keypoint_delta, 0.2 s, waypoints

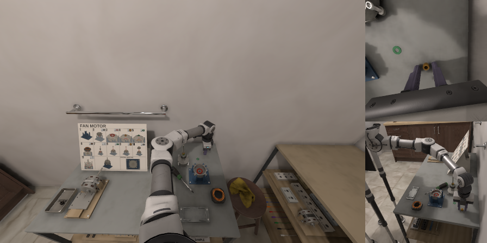R 158 687 586, 0 100 0, 3 0 100, 28. Base. Camera 707, 0 58 81, 100 0 0

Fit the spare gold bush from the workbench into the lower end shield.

R499502500501500508500500492 B500500500
